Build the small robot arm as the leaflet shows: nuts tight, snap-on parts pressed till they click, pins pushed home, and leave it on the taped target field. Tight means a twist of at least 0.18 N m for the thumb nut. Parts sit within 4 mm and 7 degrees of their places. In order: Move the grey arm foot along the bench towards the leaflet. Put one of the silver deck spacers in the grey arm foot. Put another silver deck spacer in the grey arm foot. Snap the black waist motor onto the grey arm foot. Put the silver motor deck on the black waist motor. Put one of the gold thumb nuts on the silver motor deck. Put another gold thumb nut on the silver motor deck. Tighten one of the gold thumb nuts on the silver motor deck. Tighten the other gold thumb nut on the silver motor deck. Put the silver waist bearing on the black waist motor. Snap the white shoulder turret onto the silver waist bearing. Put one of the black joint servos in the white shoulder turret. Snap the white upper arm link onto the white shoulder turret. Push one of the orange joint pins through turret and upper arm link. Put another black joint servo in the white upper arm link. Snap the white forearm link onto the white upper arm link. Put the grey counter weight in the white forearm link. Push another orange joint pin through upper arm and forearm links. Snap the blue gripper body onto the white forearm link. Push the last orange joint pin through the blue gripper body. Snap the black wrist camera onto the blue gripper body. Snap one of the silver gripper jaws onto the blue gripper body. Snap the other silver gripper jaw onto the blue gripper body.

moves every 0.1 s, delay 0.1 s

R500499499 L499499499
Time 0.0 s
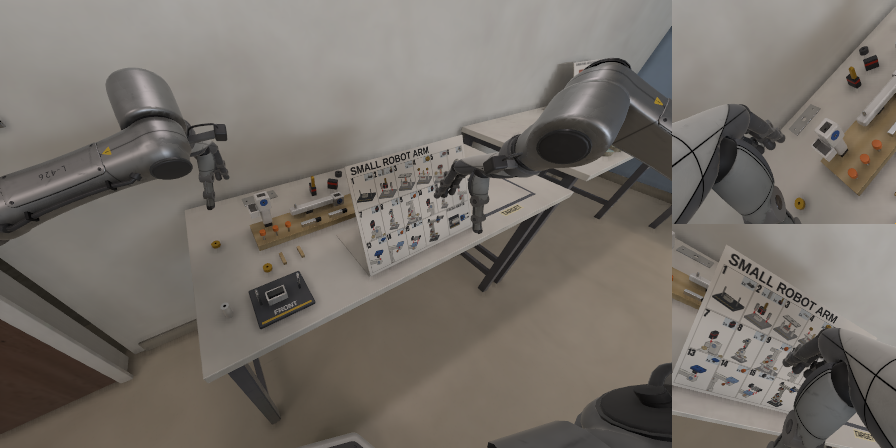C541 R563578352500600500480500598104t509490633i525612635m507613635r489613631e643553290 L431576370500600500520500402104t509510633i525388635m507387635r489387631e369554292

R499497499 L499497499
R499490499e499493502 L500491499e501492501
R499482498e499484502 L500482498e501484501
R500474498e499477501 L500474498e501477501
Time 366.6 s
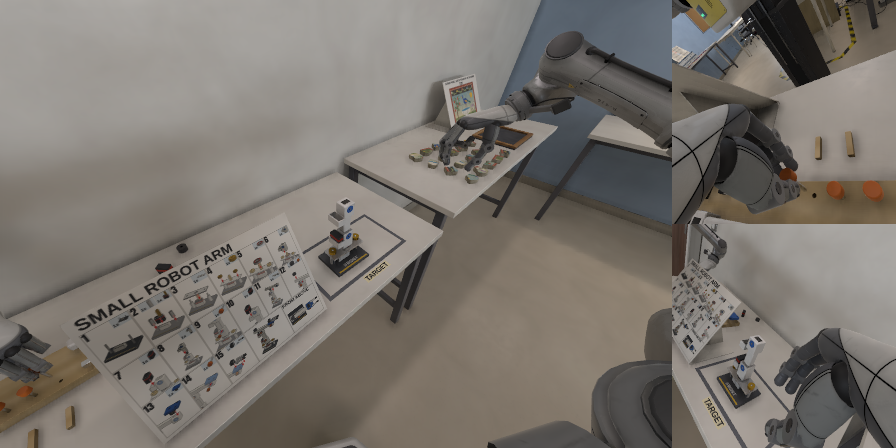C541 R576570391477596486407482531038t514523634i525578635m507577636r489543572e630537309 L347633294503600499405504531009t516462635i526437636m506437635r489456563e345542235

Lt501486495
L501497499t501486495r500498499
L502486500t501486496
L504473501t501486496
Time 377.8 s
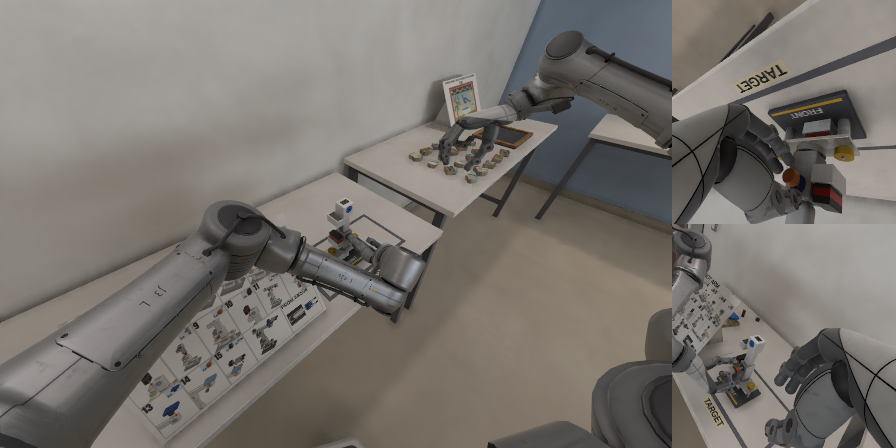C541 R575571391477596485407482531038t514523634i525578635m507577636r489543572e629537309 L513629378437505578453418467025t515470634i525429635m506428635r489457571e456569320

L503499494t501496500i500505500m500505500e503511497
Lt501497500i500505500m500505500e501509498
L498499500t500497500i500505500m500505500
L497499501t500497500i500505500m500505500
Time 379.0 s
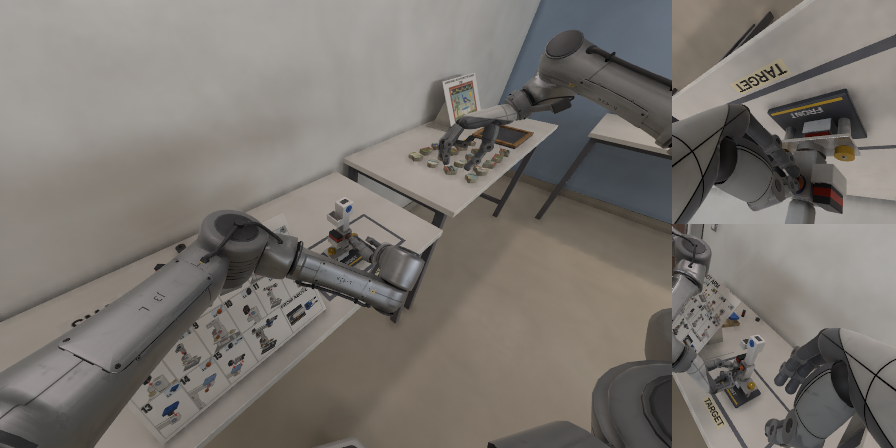C541 R575570391477596485407482531038t514523634i525578635m507577636r489543572e629537309 L512629380437505578453418467000t517458634i526444636m506440636r489457571e454573319

Lt500497499i499504499m500504498r500500499
Lt501492497i499506498m500506497r500500497
Lt501492497i498506498m500507497
Lt500496498i499501499m500504498r500500499
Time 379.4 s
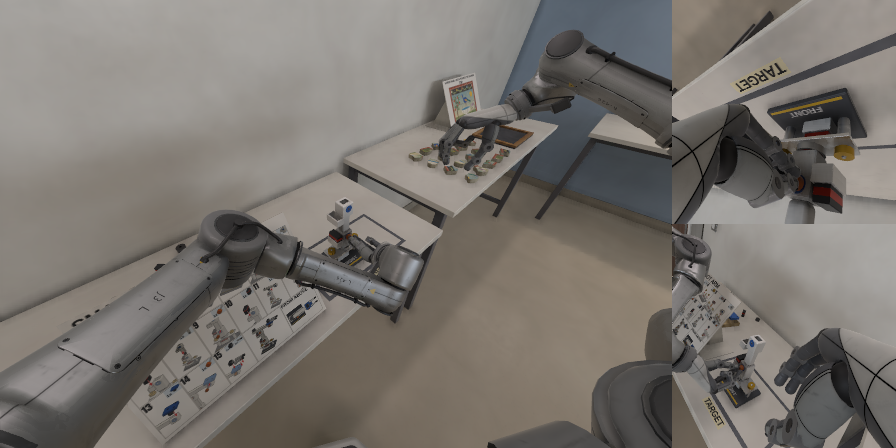C541 R575570391477596485407482531038t514523634i525578635m507577636r489543572e629537309 L512629380437505578453418467000t518455634i526446636m507441636r489456569e454573319

Lt500501500i501494501m500501499r500500502
Lt499504501i501492501m500499500
Li500495500m500499499r500500502
Lt499505501i499498499
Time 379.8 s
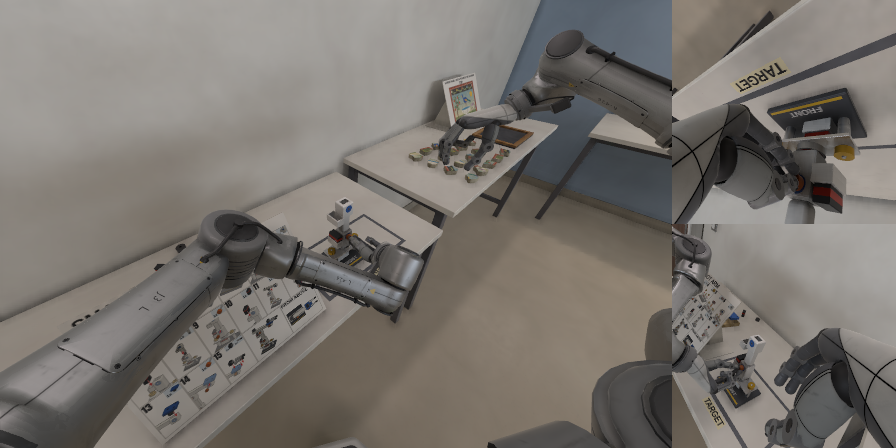C541 R575570391477596485407482531038t514523634i525578635m507577636r489543572e629537309 L512629380437505578453418467000t518456634i526440637m507440636r489457571e454573319

L500498496i499501499m500499499
L508498488500500499500t499505501
L514494479500499497500
L514481474500498494500t500499500
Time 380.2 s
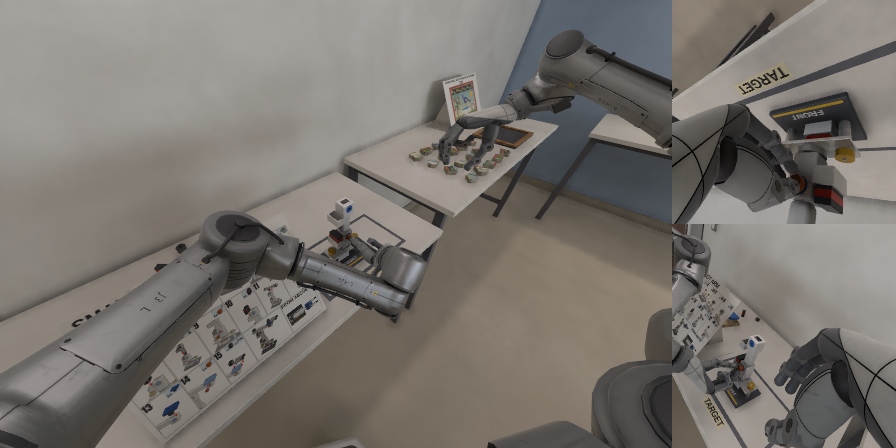C541 R575570391477596485407482531038t514523634i525578635m507577636r489543572e629537308 L515629377437506578452419467005t517461635i525440635m507439635r489457571e455574319

L505464476499497490500m500501501
L493451483499497487500
L482445491499496485500
L476443495499495485500
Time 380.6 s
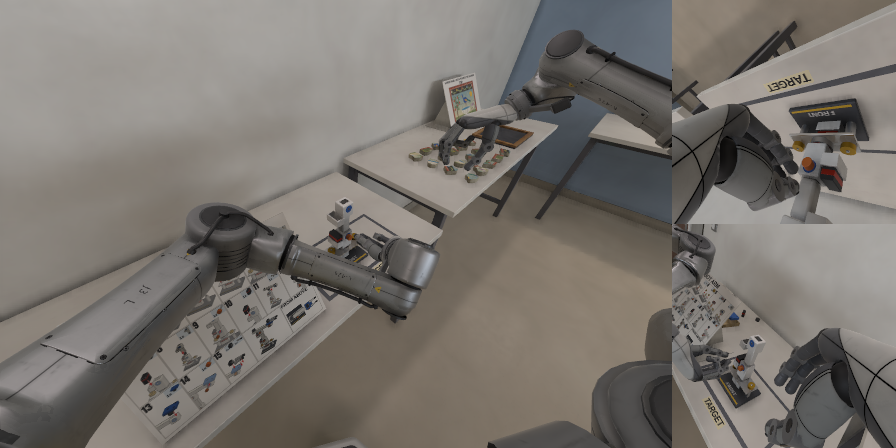C541 R575570391477596485407482531038t514523634i525578635m507577636r489543572e629537309 L515614369437517576441426467003t517459635i525440635m507440636r489457571e450570320

L473443496498495485500e462474505
L472445496498495486500e462463504
L471448496498495487500e464464502
L473456496498496489500
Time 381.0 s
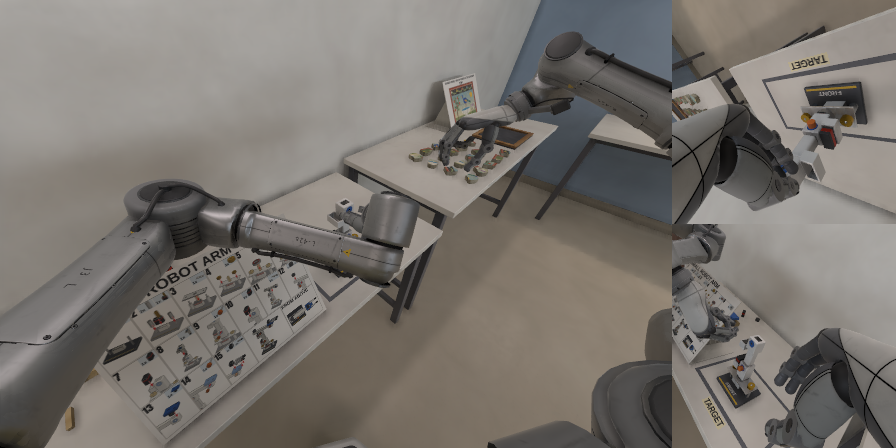C541 R575571391477596485407482531038t514523634i525578635m507577636r489543572e629537309 L505593367438532571429439465003t517459635i525440635m507440636r489457571e435560322

L476464496498497491500
L481472497499497493500
L486480497499498495500
L493489498
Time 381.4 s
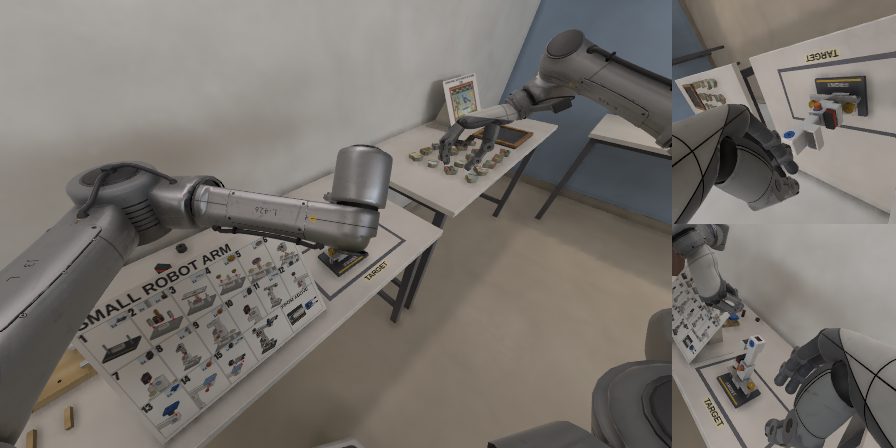C541 R576570391477596485407482531038t514523634i525578635m507577636r489543572e630537309 L496580366440542568423448464003t517459635i525440635m507440636r489457571e423552322

hold
hold
L499499499
Le500493501
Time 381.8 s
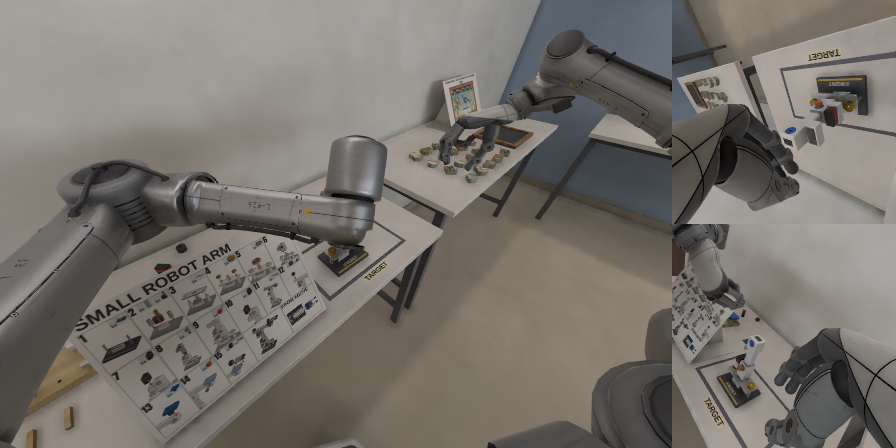C541 R576570391477596485407482531038t514523634i525578635m507577636r489543572e629537309 L495578365440542568423448464003t517459635i525440635m507440636r489457571e421551321

Le498472499
Le498453497
Le501445495
Le504447493
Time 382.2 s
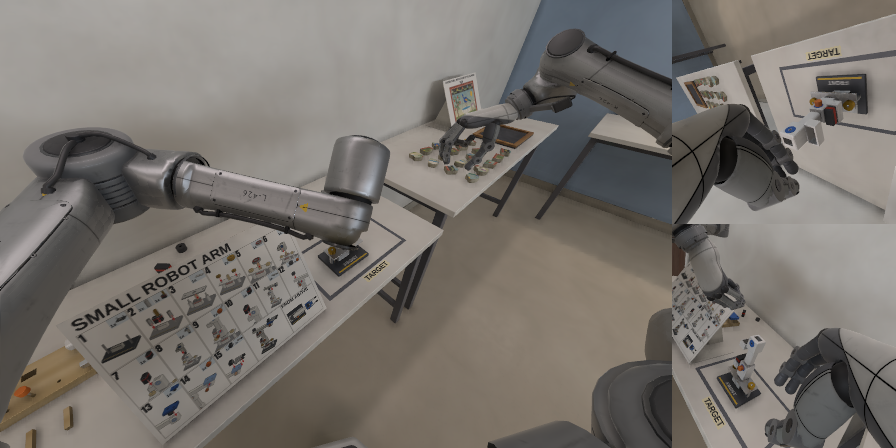C541 R576570391477596485407482531038t514523634i525578635m507577636r489543572e629537309 L495578365439542568423448463003t517459635i525440635m507440636r489457571e420540321

Le507446490
Le511446487
Le515448485
Le518452484
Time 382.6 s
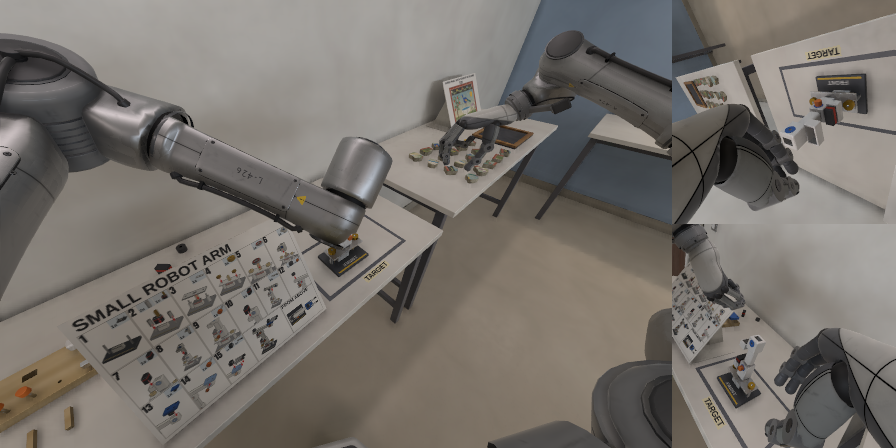C541 R576570391477596485407482531038t514523634i525578635m507577636r489543572e630537309 L495578366439542568423448463003t517459635i525440635m507440636r489457571e423518317

Le515467488
hold
hold
hold
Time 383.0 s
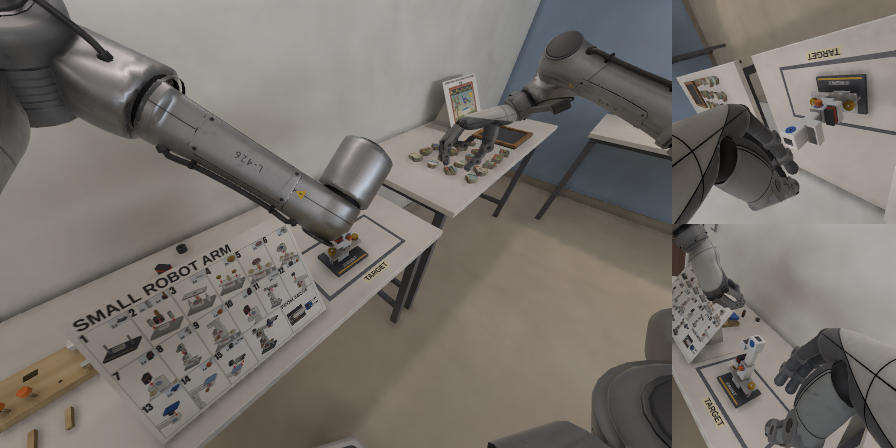C541 R576571391477596485407482531038t514523634i525578635m507577636r489543572e629537309 L495578366440542568423448463003t517459635i525440635m507440636r489457571e428504312

L488500506499494498500t500503500i500497500m500497500
L478501512498488496500t499506500i500494500m500493500
L470503517497484494500t499509500i500491500m500490500
L468503517496482494500t498510500i500489500m500489500
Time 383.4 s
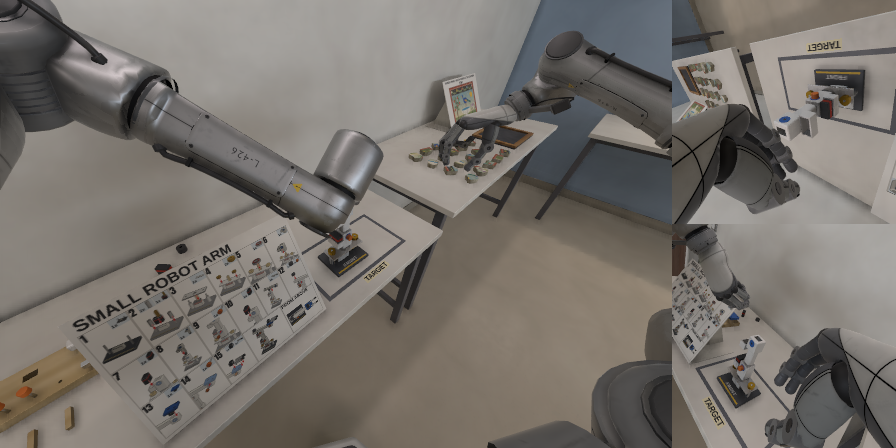C541 R576571391477596485407482531038t514523634i525578635m507577636r489543572e629537309 L489579369434546560425450456011t516463635i525436635m507435636r489457571e426505312

L466504516496481493500t498511500i500489500m500489500e489506500
L467504515497481493500t498511500i500489500m500489500
L468504514498481493500t498511499i500489500m500490499
L468504513498481493500m500493500
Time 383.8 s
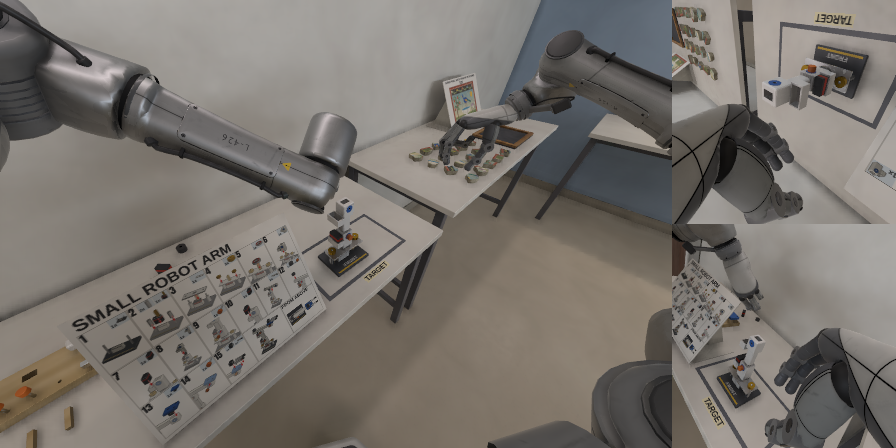C541 R576570391477596485407482531038t514523634i525578635m507577636r489543572e629537309 L476581375426555538435454440038t514476635i525422635m507421636r489457571e420507312

L468505511499481493500
L467505510499481493500
L468505509499481493500
L468505508500482493500
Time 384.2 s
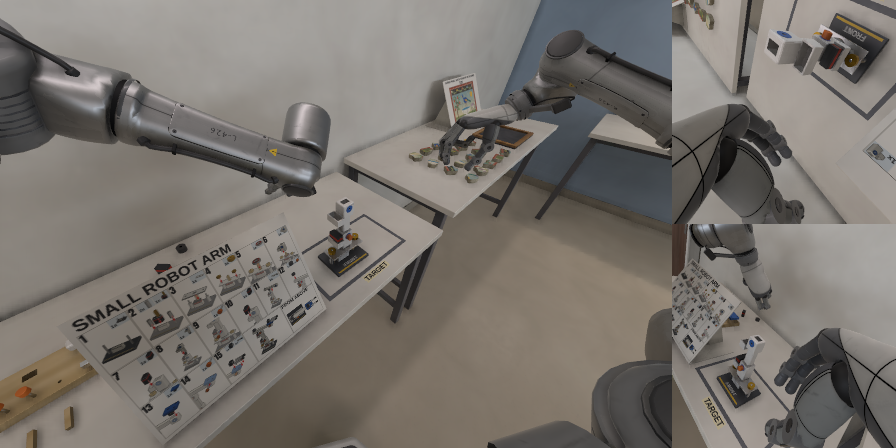C541 R576570391477596486407482531038t514523634i525578635m507577636r489543572e630537308 L463584379425564516449458425049t513482634i525416635m507416636r489457571e414511312

L468505508501482493500e488508499
L468506506501481493500e488508499
L469506505501481493500e488508499
L468507504502481493500e487510499
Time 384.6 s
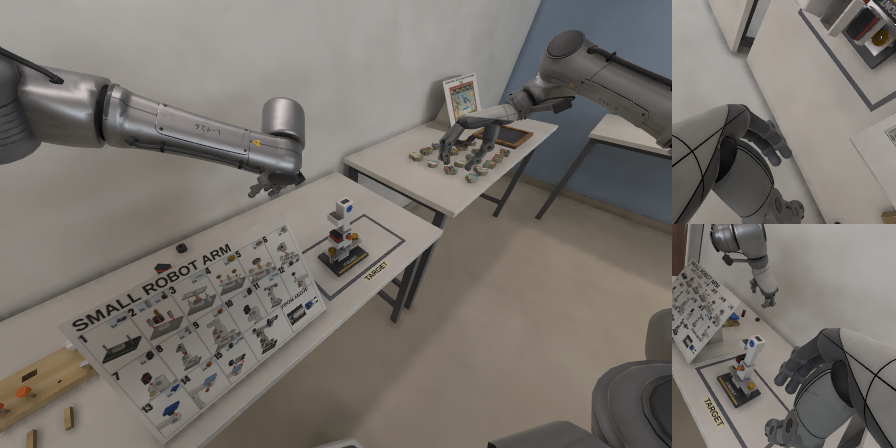C541 R576570391477596485407482531038t514523634i525578635m507577636r489543572e630537308 L450587382430571497467463413049t513482634i525416635m507416636r489457571e409514311

L468507504503481493500e486510498
L468507503503481493500e486509497
L469508501503482493500
L468508500503482494500
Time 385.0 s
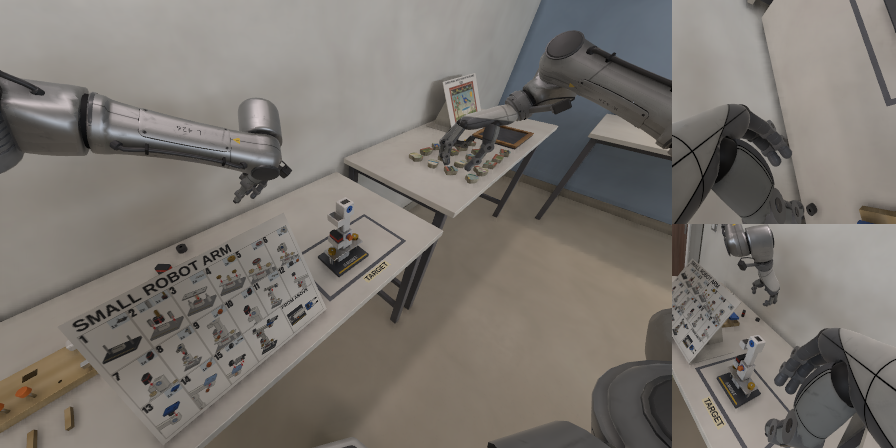C541 R576571390477596485407482531038t514523634i525578635m507577636r489543572e630537308 L438591383441578481488469406049t513482634i525416635m507416636r489457571e402517310

L469507499504482494500
L468508498504481494500
L469508498505481494500
L469509497505481494500
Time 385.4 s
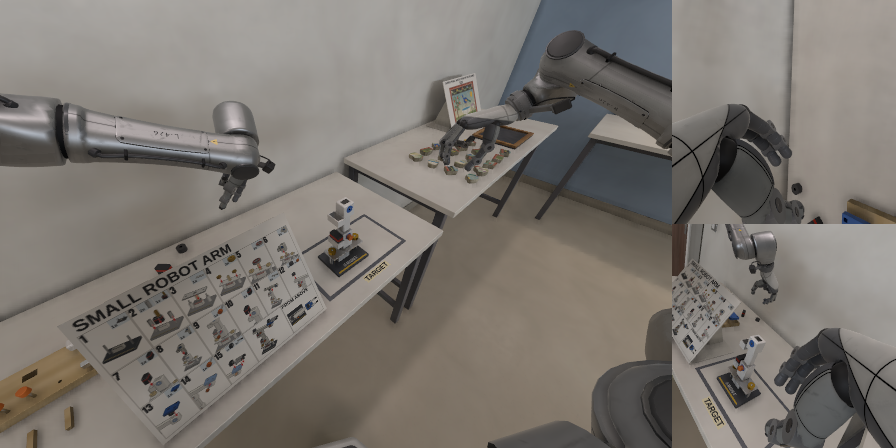C541 R576570390477596485407482531038t514523634i525578635m507577636r489543572e630537308 L426595383455584472511474404049t513482634i525416635m507416636r489457571e395520307

L469508496505481495500e486508494
L469509495505481495500e487505493
L469509494506482496500
L470510494506482496500
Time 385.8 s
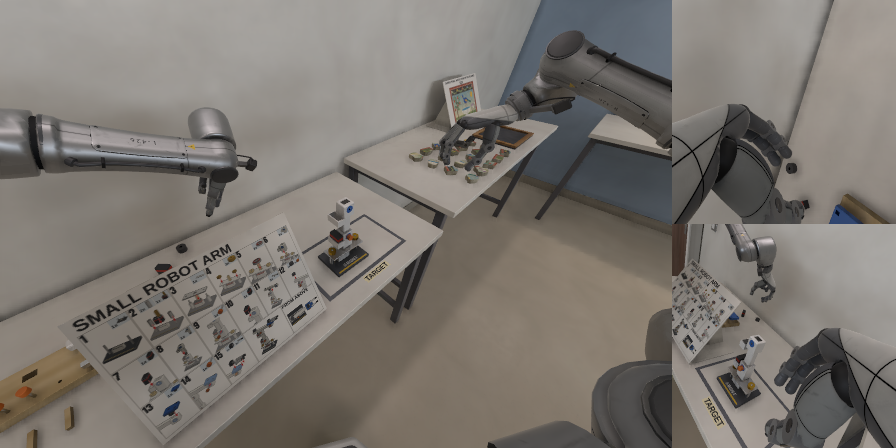C541 R576570390477596485407482531038t514523634i525578635m507577636r489543572e630537308 L414599381470590468535479409049t513482634i525416635m507416636r489457571e388523304

L469510493506481496500
L469510493507481496500
L469510492507481497500
L469511492507481498500
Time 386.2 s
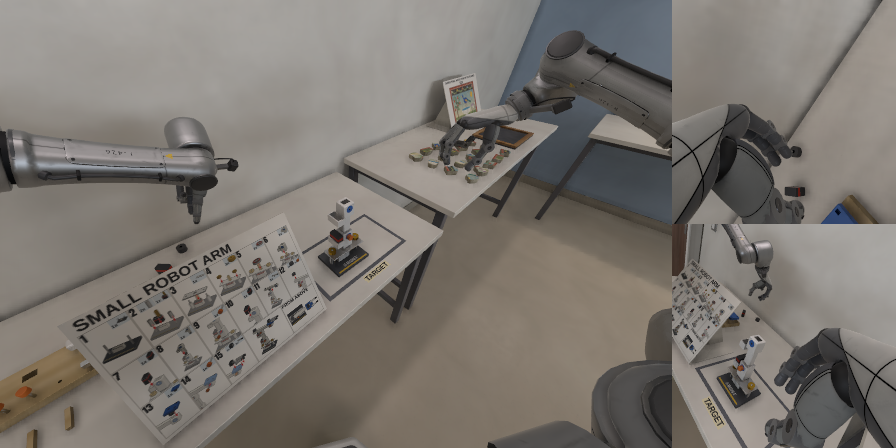C541 R576570391477596485407482531038t514523634i525578635m507577636r489543572e630537308 L402604379484594470557484419049t513482634i525416635m507416636r489457571e381526299

L469511492507481498500
L469512492507481499500e489508492
L469512492507482499500e490507492
L469513491507482499500e490508492
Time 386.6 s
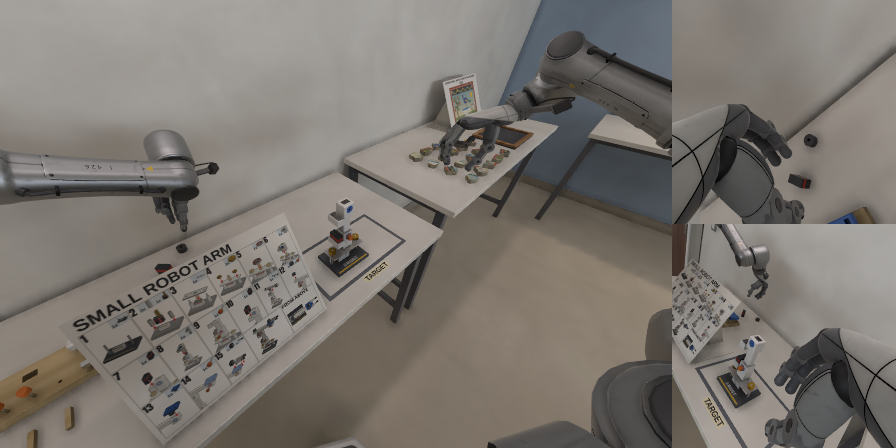C541 R576571391477596485407482531038t514523634i525578635m507577636r489543572e630537308 L390609377493597476576490436049t513482634i525416635m507416636r489457571e375529295

L468515491508481500500
L469515491508481500500
L469517491507481501500
L469517491507481501500
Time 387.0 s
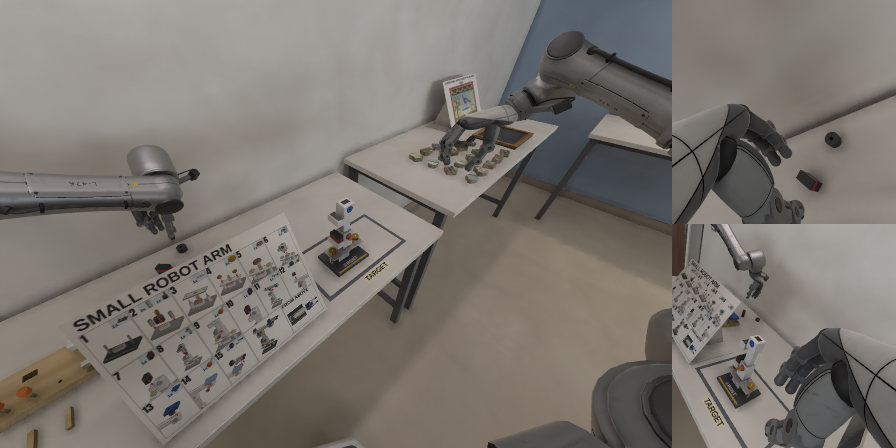C541 R576571391477596485407482531038t514523634i525578635m507577636r489543572e630537309 L378615374499599486591495458049t513482634i525416635m507416636r489457571e370533291

L470520492508481502500
L472523492508482502500
L479527493506483502500e501519504
L486530495505485502500e505519508
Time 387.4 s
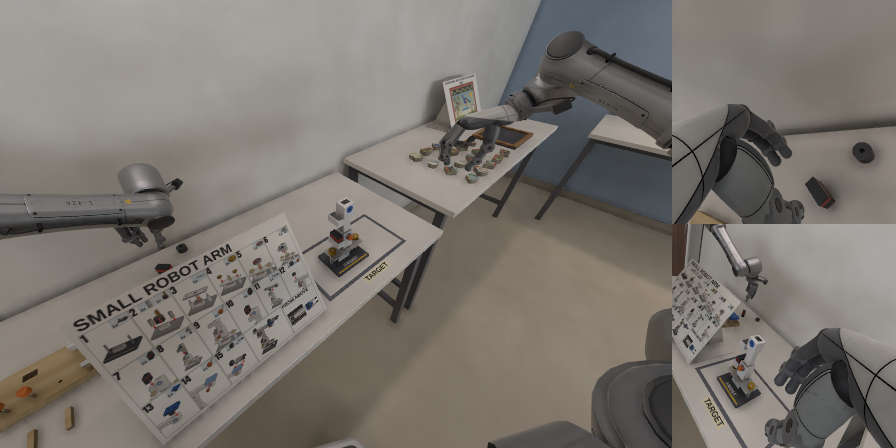C541 R576571391477596485407482531038t514523634i525578635m507577636r489543572e630537309 L366624372500600496599500483049t513482634i525416635m507416636r489457571e367539289

L494528497503491502500e506517508
L498521498502497501500
L500511498
hold
